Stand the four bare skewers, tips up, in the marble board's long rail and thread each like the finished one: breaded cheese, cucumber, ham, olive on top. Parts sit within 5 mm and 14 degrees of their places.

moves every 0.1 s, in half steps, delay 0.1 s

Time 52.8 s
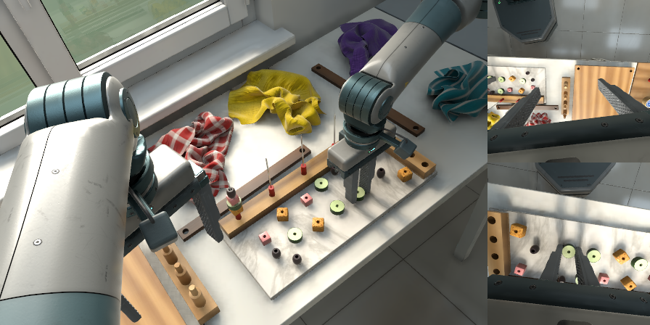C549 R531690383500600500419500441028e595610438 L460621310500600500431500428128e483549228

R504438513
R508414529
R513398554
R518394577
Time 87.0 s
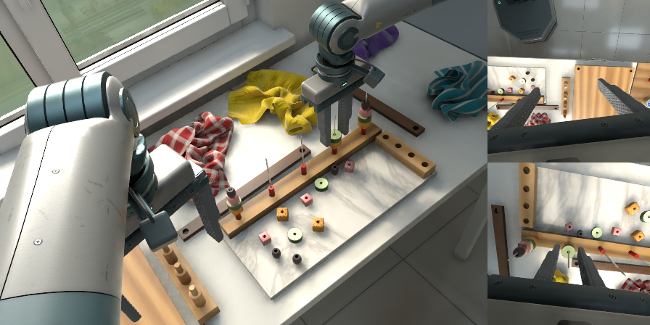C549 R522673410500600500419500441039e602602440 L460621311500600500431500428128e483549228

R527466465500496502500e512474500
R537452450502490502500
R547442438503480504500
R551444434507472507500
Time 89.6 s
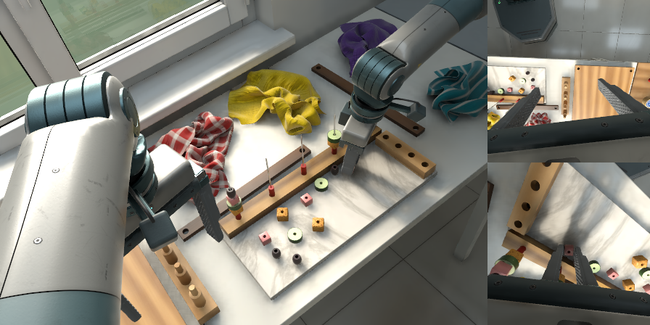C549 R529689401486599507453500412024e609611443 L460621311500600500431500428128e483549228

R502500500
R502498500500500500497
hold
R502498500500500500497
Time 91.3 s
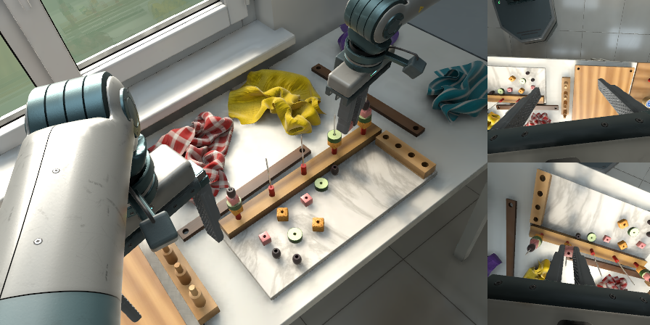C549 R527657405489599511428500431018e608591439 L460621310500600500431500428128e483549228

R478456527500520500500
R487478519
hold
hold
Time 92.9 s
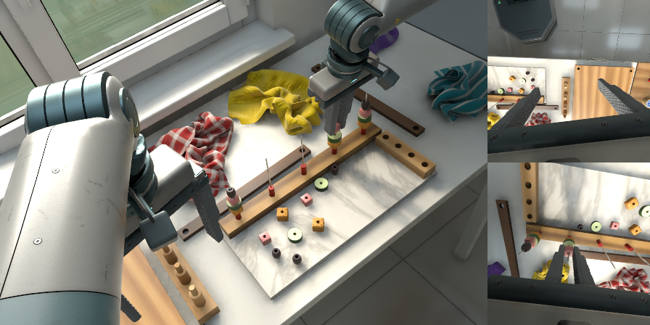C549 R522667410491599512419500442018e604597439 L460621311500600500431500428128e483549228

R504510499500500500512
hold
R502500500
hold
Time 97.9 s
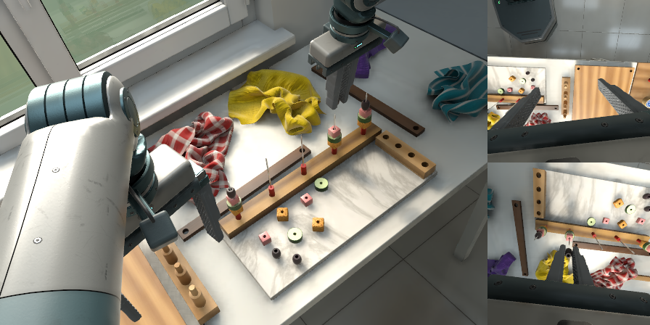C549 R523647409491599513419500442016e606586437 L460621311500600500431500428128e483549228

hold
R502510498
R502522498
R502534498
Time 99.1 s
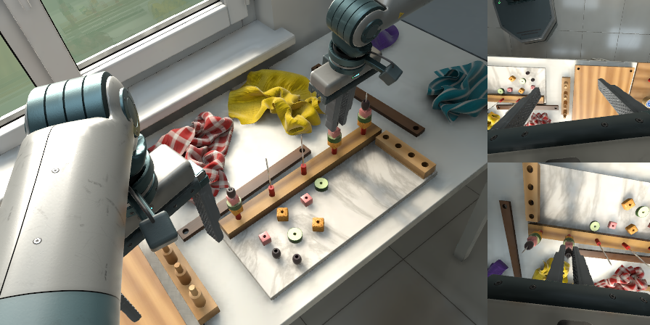C549 R522663409491599513419500442016e604595439 L460621311500600500431500428128e483549228

R502508500500500500516
hold
hold
hold
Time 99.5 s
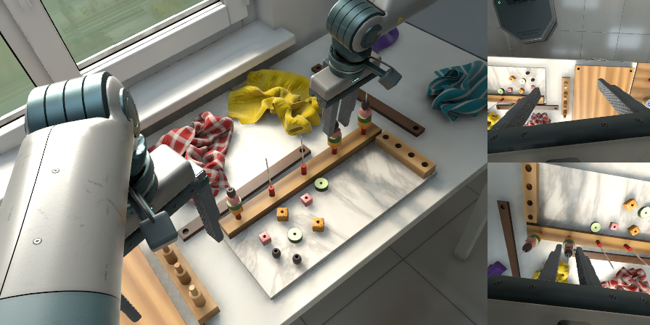C549 R522665409491599513419500442032e604596439 L460621311500600500431500428128e483549228

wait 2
R510494489
R517488478500502502500e506488499
R528484457498510500500e501480494
R531484437496518499500
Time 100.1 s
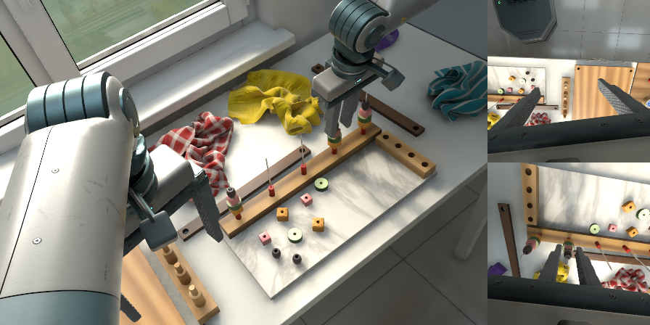C549 R524664407491599513418500442032e605595439 L460621311500600500431500428128e483549228

R519496418494528499500
R502510409492536499500
R484526407490542497500
R471536411490546497500
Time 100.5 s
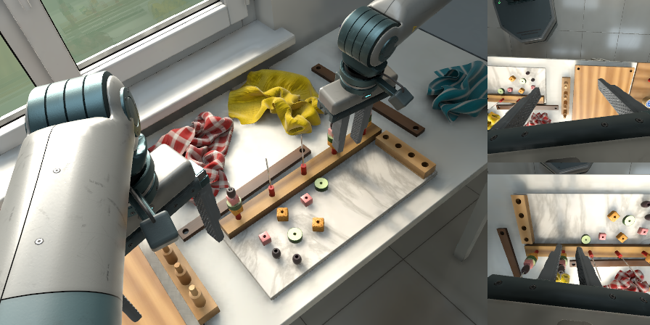C549 R526664394493599511410499456032e601592437 L461621310500600500431500428128e483549228

R463542414490546497500
R458544418490546499500
R456546422490544499500e423524459
R453546425490544499500e429524460
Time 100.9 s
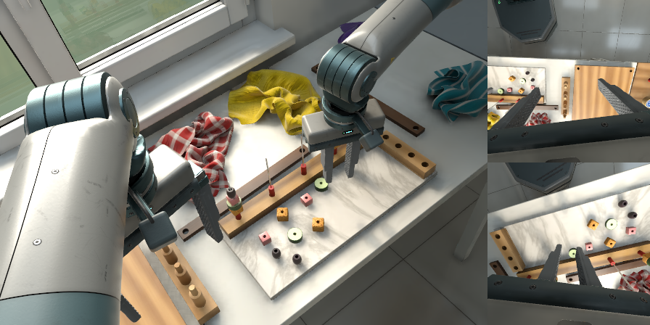C549 R519671380498600507402499482032e587595431 L460621310500600500431500428128e483549228

R455546429490542499500
R458544438490538499500
R466534451494530501500
R476522467496522501500
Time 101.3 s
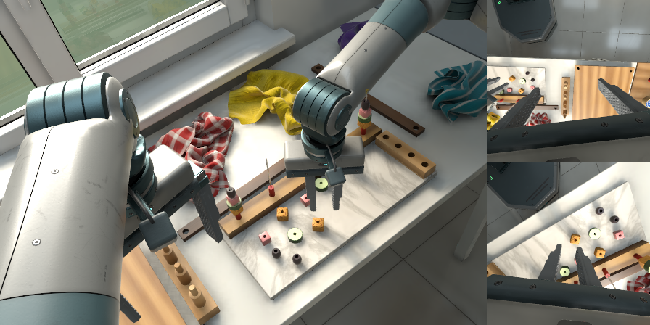C549 R512679369500600502400500506032e576599424 L460621310500600500431500428128e483549228

R488510482
hold
R500500498
hold
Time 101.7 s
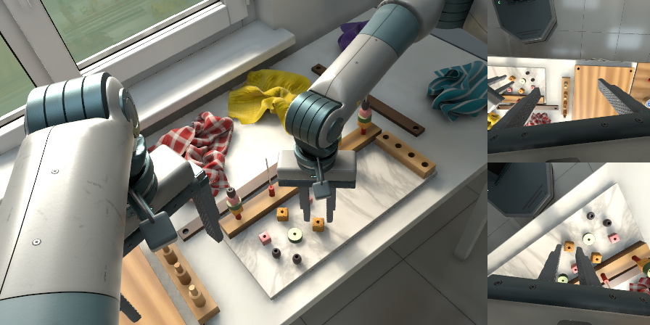C549 R509681365500600501401500513032e572601421 L460621310500600500431500428128e483549228

hold
R502512500
R502528498498500500500
R502540498
R502542500500500500497
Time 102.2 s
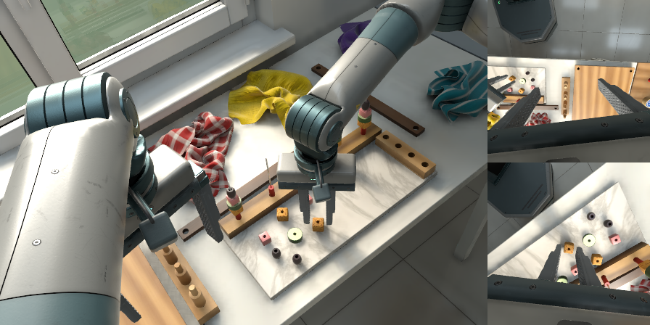C549 R509684365500600500401500513032e572603421 L460621310500600500431500428128e483549228

R502530500
R502518500500500500497
R502508500
hold
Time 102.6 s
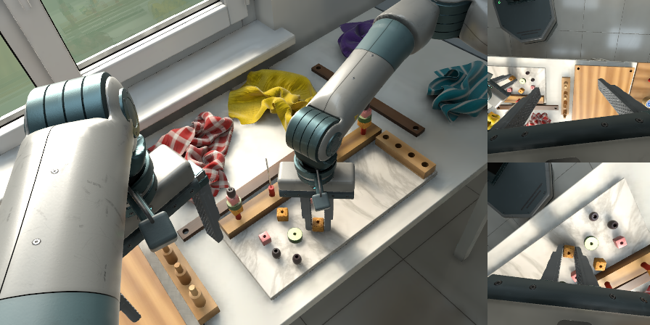C549 R509689365500600500401500513025e571607421 L460621310500600500431500428128e483549228

hold
R502498500500500502497
hold
R502498498500500500497
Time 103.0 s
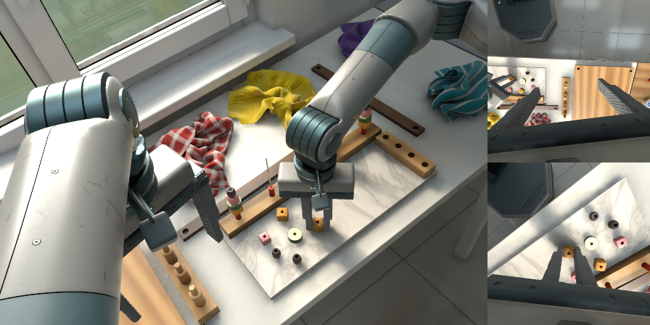C549 R509689365500600500401500513023e571607422 L460621310500600500431500428128e483549228

hold
R504496501
R504486501
R502470502500498500500
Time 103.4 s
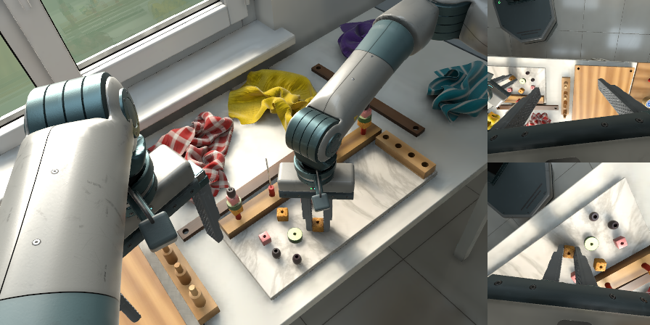C549 R509689365500600500401500513023e571607422 L460621310500600500431500428128e483549228

R501446506500492502500
R500426514500484500500
R498414530500472500500
R496410546500462500500
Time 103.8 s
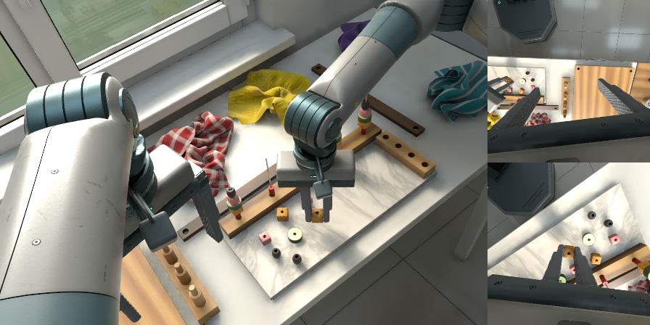C549 R509681367500600500400500507023e572603422 L460621310500600500431500428128e483549228

R494412558500458500500
R494414564500454500500e529464512
R491416569500454500500
R491418571500454500500
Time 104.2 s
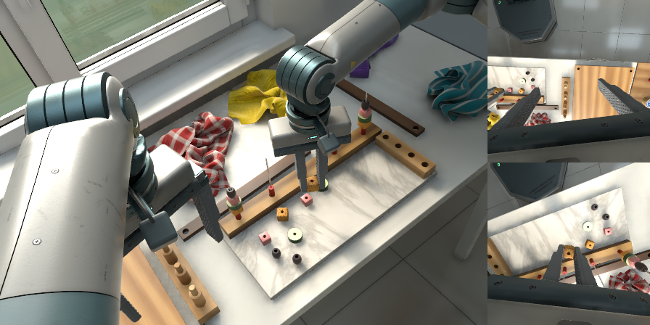C549 R507666376500600500401500483023e577597424 L460621311500600500431500428128e483549228

R490420573500454500500
R490424575500454500500
R490430573502456500500
R493440570502462500500
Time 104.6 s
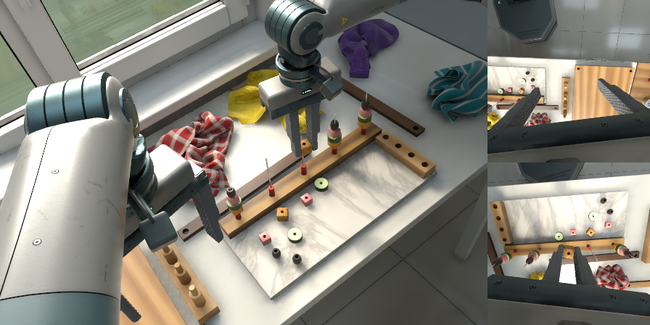C549 R505652390500600499411500455023e582591426 L460621311500600500431500428128e483549228

R495462556500470500500
R499482540500480500500
R499494522500488500500
hold
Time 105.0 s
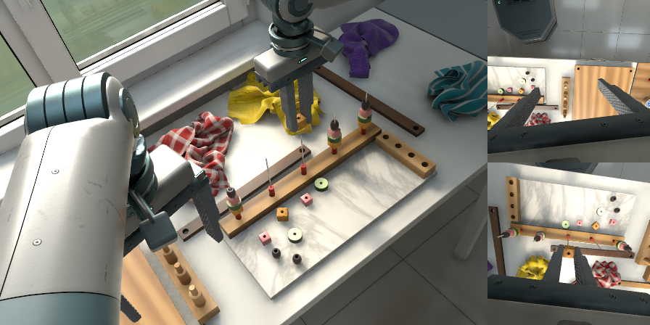C549 R504647398501600499418500443023e583591426 L460621310500600500431500428128e483549228

R502498502
hold
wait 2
R507510495
R511522489
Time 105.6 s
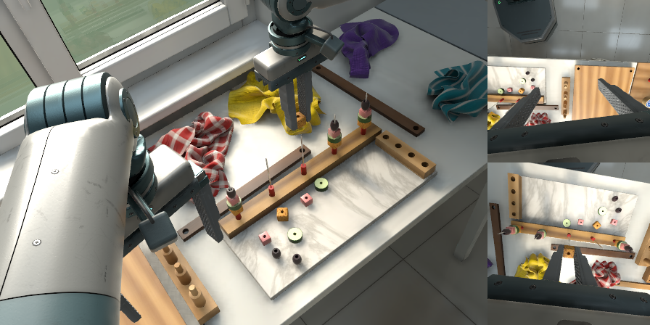C549 R503647398501600500419500442023e583591426 L460621310500600500431500428128e483549228

R511534489
R507540495
R504548499
R502558500
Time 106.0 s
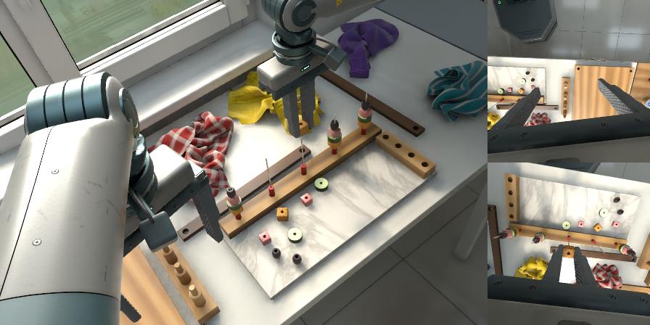C549 R505652397500600500419500442023e583593428 L460621310500600500431500428128e483549228

R502574500e501538510
R502588500
R504590501
R504586501
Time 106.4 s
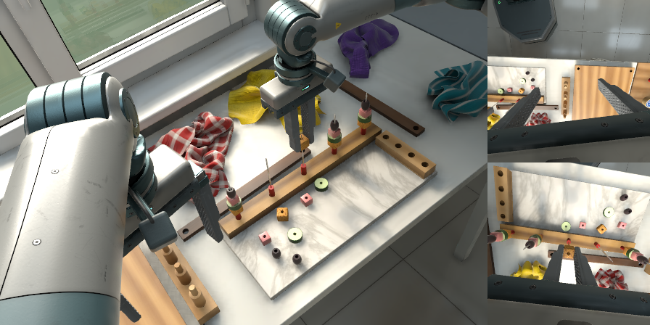C549 R504664397501600500419500442023e583599429 L460621310500600500431500428128e483549228

R502564500
R502544500
R502522498
R504510501500500502516
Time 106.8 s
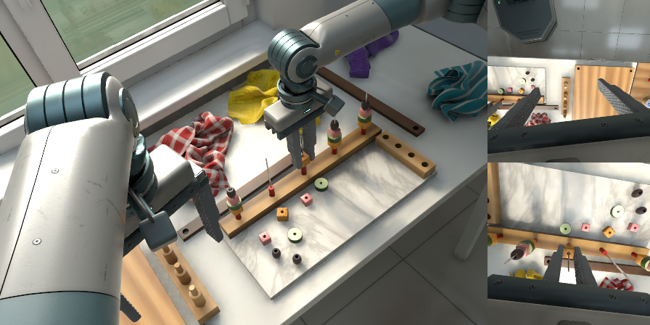C549 R504676397501600500419500442023e583606430 L460621311500600500431500428128e483549228

hold
hold
hold
hold
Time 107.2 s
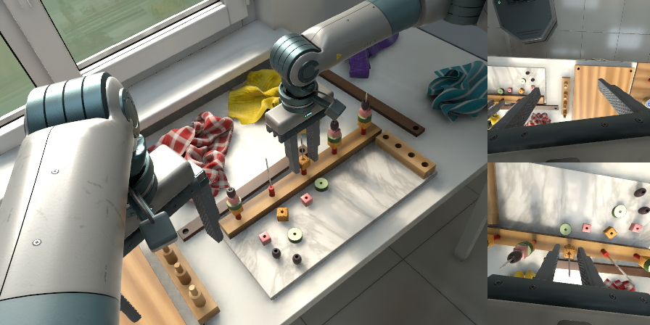C549 R505677397500600500419500442039e583607431 L460621310500600500431500428128e483549228

hold
R507494491
R515490482502500500500
R527486467506500503500
R536486460509500507500
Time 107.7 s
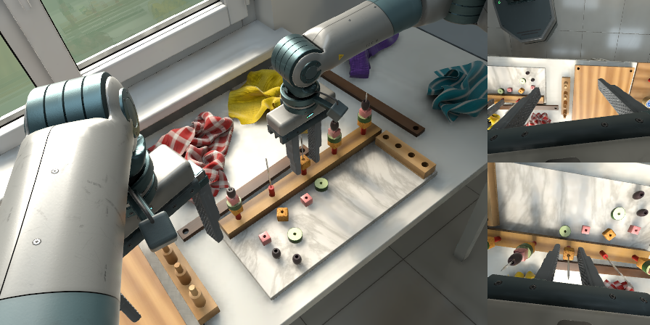C549 R506677395500600500419500442039e583607431 L460621311500600500431500428128e483549228

R541502465515500510500
R539520479517500512500
R529528494517500512500
R518526504513500510500
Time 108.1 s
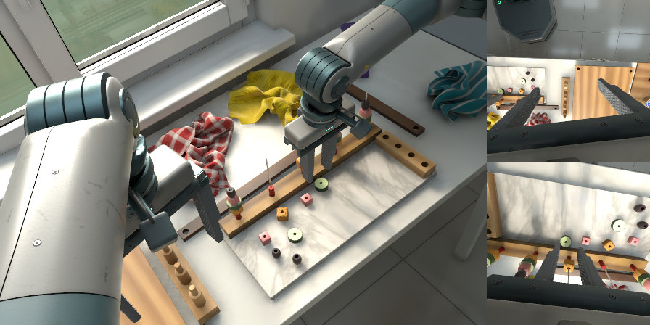C549 R511678390494599509419500442039e586604432 L460621310500600500431500428128e483549228

R509516505
R506508503
hold
hold
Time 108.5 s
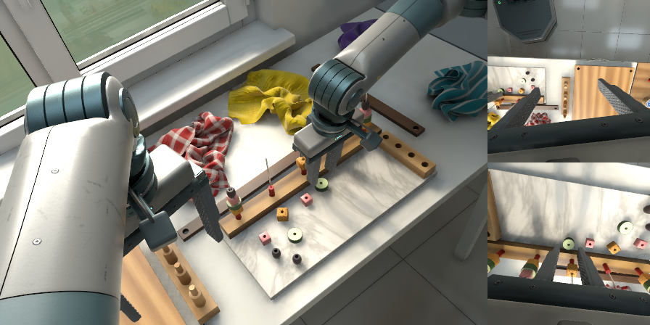C549 R513681391491599513419500442039e587605433 L460621311500600500431500428128e483549228

hold
R504514501
R504530501
R504542501
R502544502500500500497
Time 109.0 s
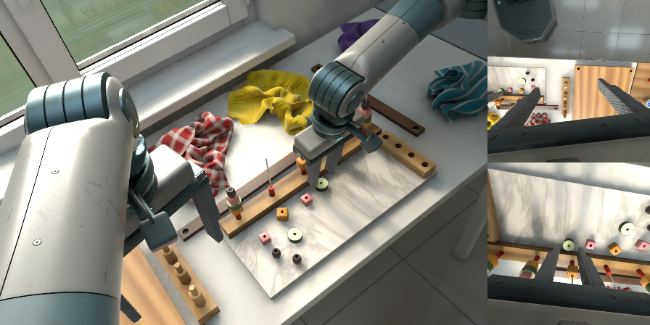C549 R513683391491599513419500442039e587606433 L460621310500600500431500428128e483549228

R502534500
R502522500500500500497
hold
R502502500500500500497
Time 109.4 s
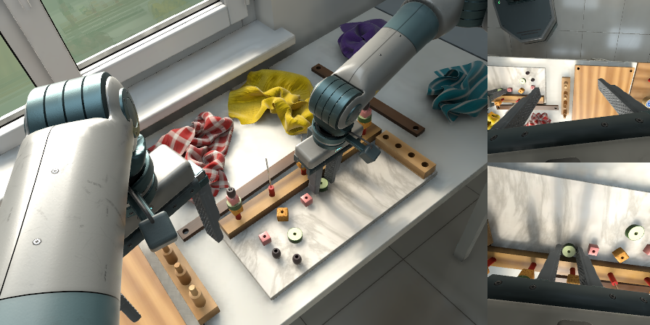C549 R513689391491599513419500442033e586611433 L460621311500600500431500428128e483549228

hold
R502498498500500500497
hold
R502498500500500500497
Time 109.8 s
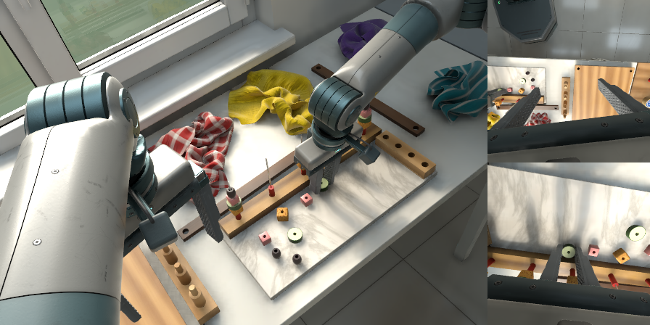C549 R513690391491599513419500442028e586611433 L460621310500600500431500428128e483549228

Re500496500
R502490500
R502478500
R502452500
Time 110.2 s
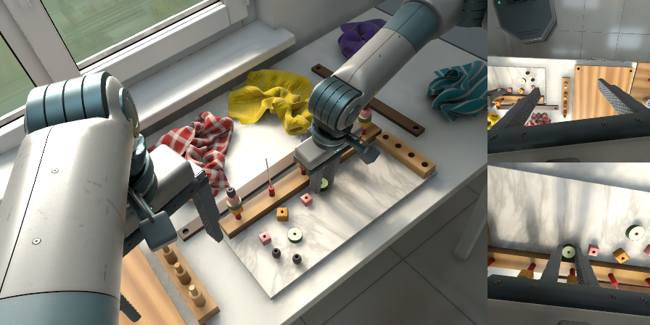C549 R513689391491599513419500442027e586610433 L460621311500600500431500428128e483549228

R502422500
R502394500
R500374502
R495366505
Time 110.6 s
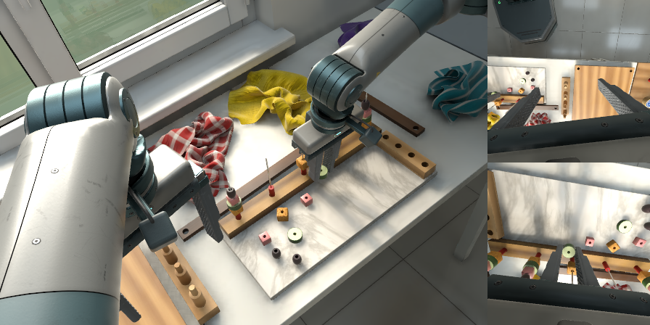C549 R513676391491599513419500442027e587604433 L460621310500600500431500428128e483549228

R491362509e507420481
R480370517e501430478
R466386526
R460420531
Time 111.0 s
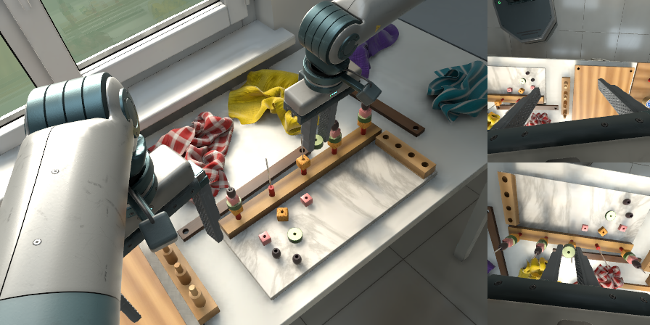C549 R510654393491599513419500442027e588591430 L460621310500600500431500428128e483549228

R462460531
R473488523
hold
R497500506
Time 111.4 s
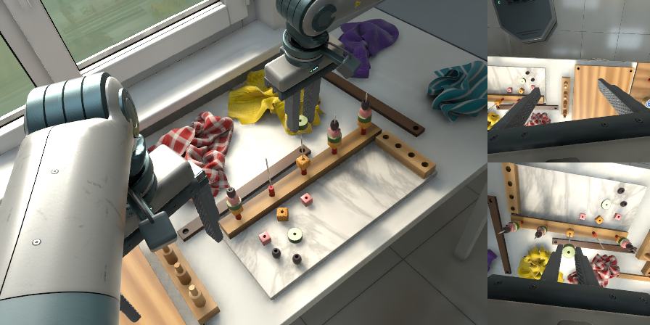C549 R504647398492599512419501442027e586587427 L460621311500600500431500428128e483549228

hold
hold
hold
R504510497
R507522493
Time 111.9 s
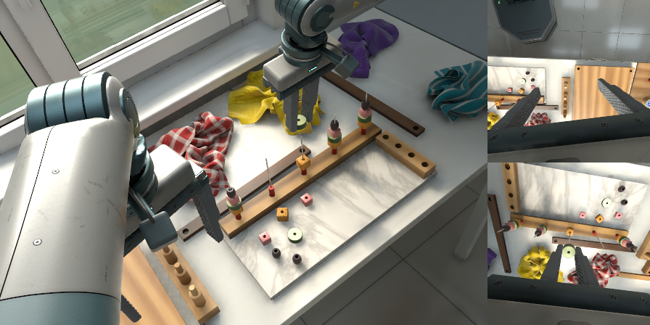C549 R504647398491599513419501442027e586588427 L460621310500600500431500428128e483549228

R507534493
R507542495
R504554499
R504566501
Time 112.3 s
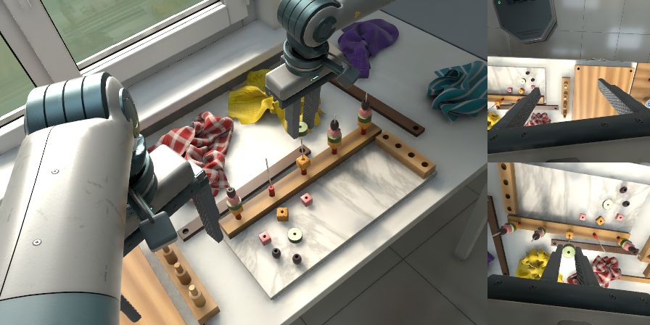C549 R504652397491599513419500442027e585590428 L460621310500600500431500428128e483549228

R504580501
R502588498
R502576498
R502556500
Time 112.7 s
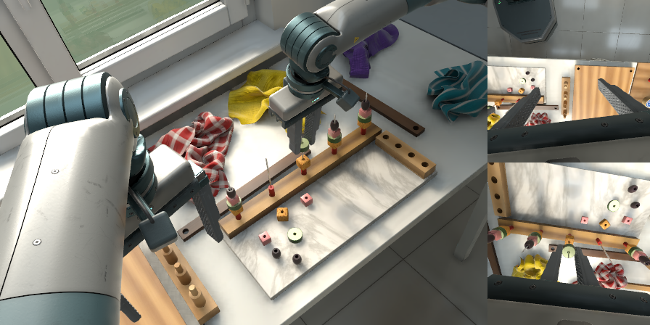C549 R504665397492599513419501442027e585597430 L460621310500600500431500428128e483549228

R504530501
R504512501500498502512
hold
hold
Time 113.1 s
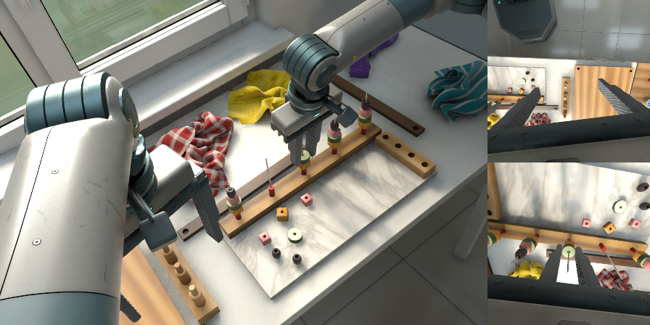C549 R504672397491599513419500442039e585602431 L460621310500600500431500428128e483549228

R502498500500500500500
hold
hold
R507492491e500490498
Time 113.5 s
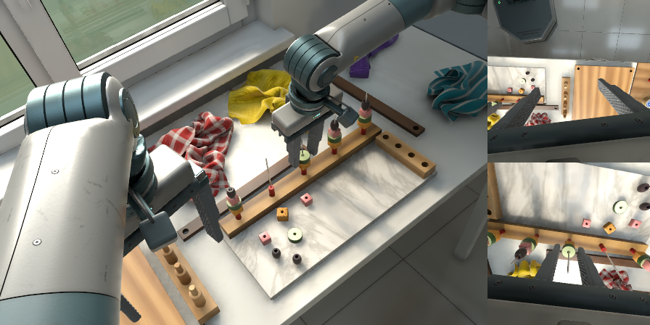C549 R504672397491599513419500441039e584602431 L460621310500600500431500428128e483549228

R515482482
R527466465
R539452449498502498500
R547442434494502497500
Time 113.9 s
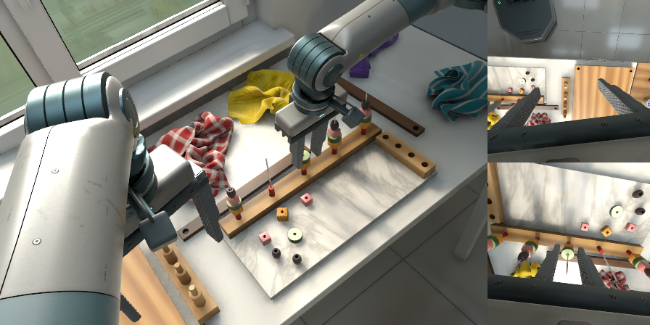C549 R507669394491599513419500441039e585599430 L460621311500600500431500428128e483549228

R548444424491502495500
R534466428491502495500
R514498441491502493500
R486536466491504493500
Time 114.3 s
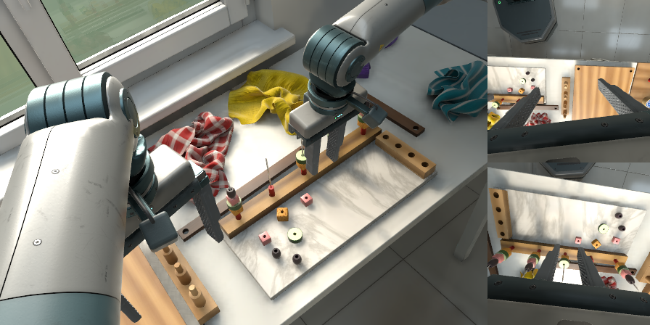C549 R513662381494599508418500442039e584594428 L461621310500600500431500428128e483549228

R467568490489504492497
R459586505489504492500
R460588513491504495497
R472570512494502497500
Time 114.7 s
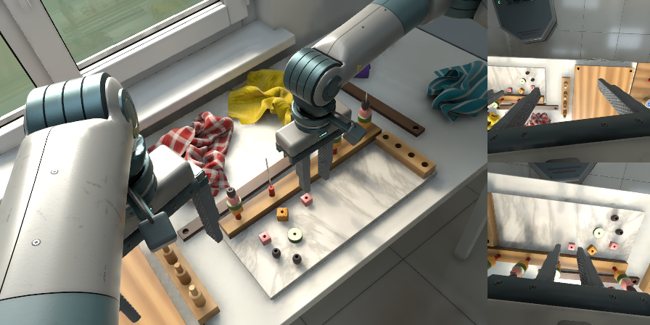C549 R507674380499600502417500445033e578603426 L460621311500600500431500428128e483549228

R485550508496502499497
R493526505498500500500
hold
R502502502
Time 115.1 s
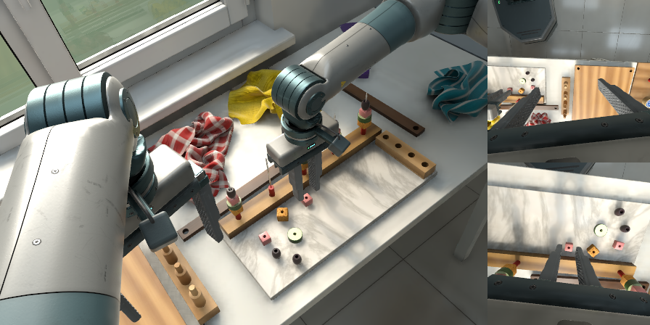C549 R505681381500600500417500445030e577608426 L460621310500600500431500428128e483549228

Re502494500
hold
R502498500500500500497
R502498498500500500497
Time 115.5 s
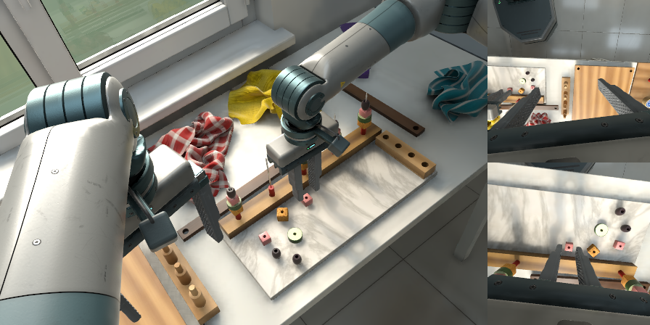C549 R505681381500600500417500445030e577607426 L460621310500600500431500428128e483549228

R502506498
R502520500
R502534500
R502542500
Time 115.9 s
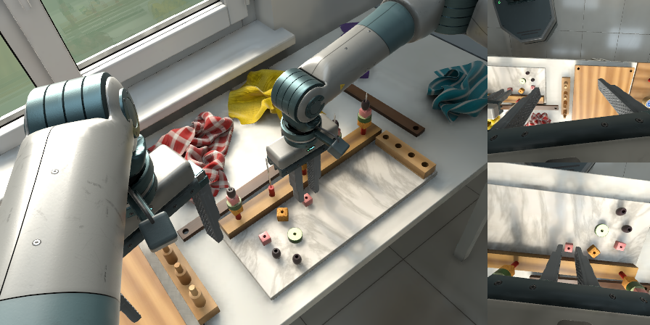C549 R504683381500600500417500445027e576608426 L460621310500600500431500428128e483549228

R502538500498500502497
R502526500
R502514500500500500497
hold
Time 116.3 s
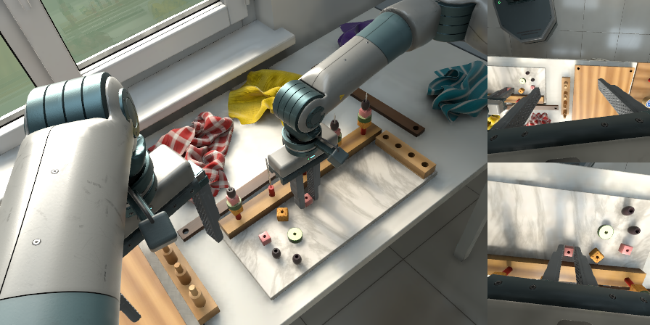C549 R504689381500600500417500445021e576612427 L460621311500600500431500428128e483549228

hold
hold
R504498501500500502497
hold
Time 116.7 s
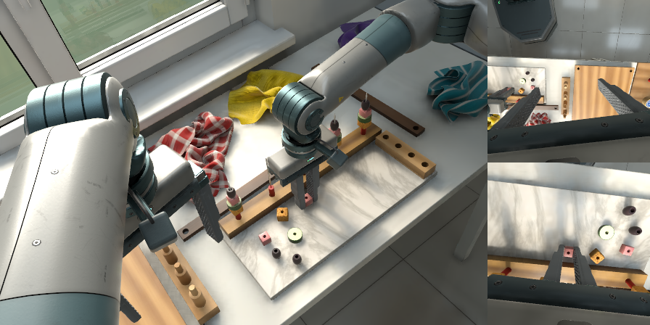C549 R504690381500600500417500445019e576612426 L460621310500600500431500428128e483549228

R502498500500502500497
R502498500
R502492500500500500500
R502478500
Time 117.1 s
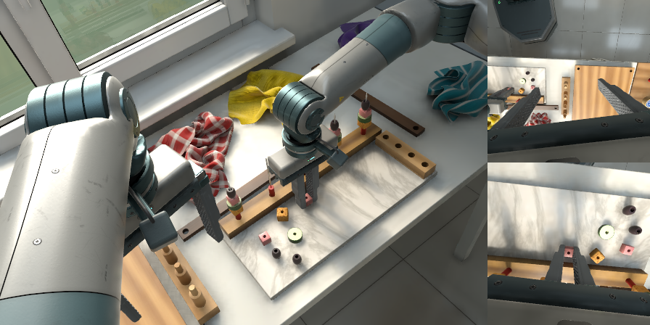C549 R504690381500600500416500445018e576612426 L460621310500600500431500428128e483549228

R502454500
R502424500
R503396504500498500500
R503378510
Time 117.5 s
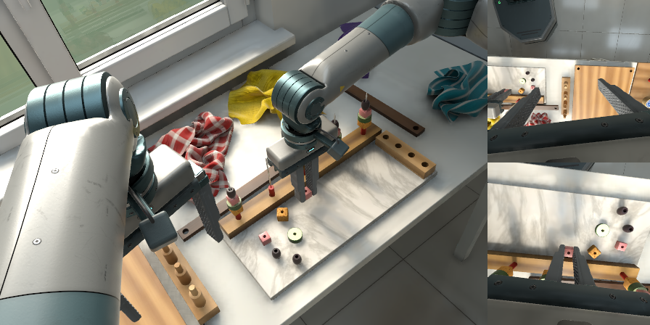C549 R504682381500600500417500445018e576609426 L460621311500600500431500428128e483549228

R503370523500496500500
R501370534
R501378551500496500500
R501396565500496500500
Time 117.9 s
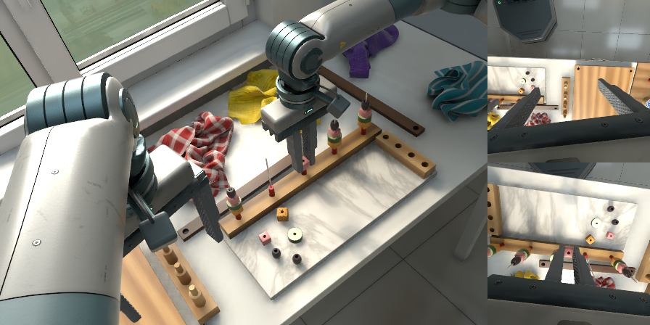C549 R504661386500600500418500443018e579598426 L460621310500600500431500428128e483549228

R501422567
R502450559e516480504
R503472541500498500500e510486501
hold
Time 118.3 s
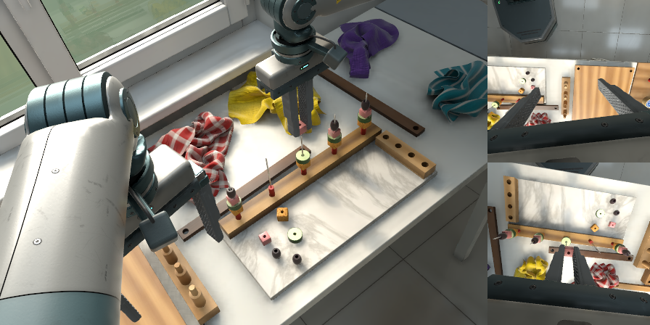C549 R504648396500600500418500442018e583592427 L460621311500600500431500428128e483549228

hold
hold
hold
R504510499
R504522497
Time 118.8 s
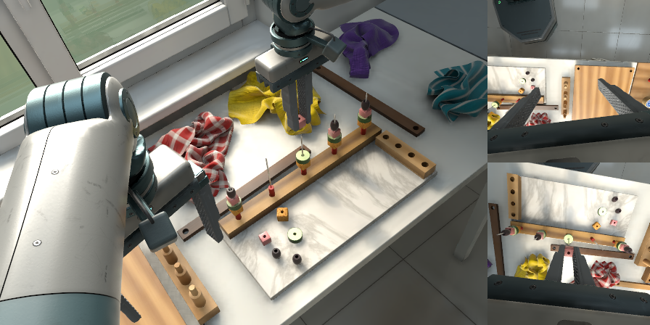C549 R504647398500600500419500442018e583591427 L460621310500600500431500428128e483549228

R506534497
R504540499
R504550501
R504558501
